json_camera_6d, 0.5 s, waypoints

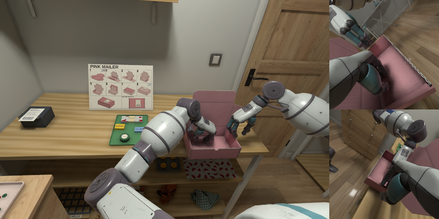R 380 118 831, 8 81 58, -99 11 -2, 24, tips 21 36 153, 30 80 154, 5 80 154. L 200 166 884, -10 71 70, -99 -3 -10, 24, tips 21 -36 153, 30 -80 155, 5 -81 155. Base. Camera 649, 6 -82 -56
{"right": {"position": [0.380, 0.118, 0.831], "rotation": [0.084, 0.576, -0.813, -0.994, 0.111, -0.025], "gripper": 0.024, "thumb": [0.021, 0.036, 0.153], "index": [0.030, 0.080, 0.154], "middle": [0.005, 0.080, 0.154]}, "left": {"position": [0.200, 0.166, 0.884], "rotation": [0.051, 0.707, -0.705, -0.994, -0.033, -0.104], "gripper": 0.024, "thumb": [0.021, -0.036, 0.153], "index": [0.030, -0.080, 0.155], "middle": [0.005, -0.081, 0.155]}, "base": [0.000, 0.000, 0.000]}

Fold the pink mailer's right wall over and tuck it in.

{"right": {"position": [0.379, 0.135, 0.843], "rotation": [0.085, 0.572, -0.816, -0.993, 0.111, -0.026], "gripper": 0.024, "thumb": [0.021, 0.036, 0.153], "index": [0.029, 0.079, 0.153], "middle": [0.005, 0.080, 0.153]}, "left": {"position": [0.199, 0.167, 0.886], "rotation": [0.050, 0.707, -0.705, -0.994, -0.036, -0.107], "gripper": 0.025, "thumb": [0.021, -0.036, 0.152], "index": [0.030, -0.080, 0.154], "middle": [0.005, -0.080, 0.155]}, "base": [0.000, 0.000, 0.000]}
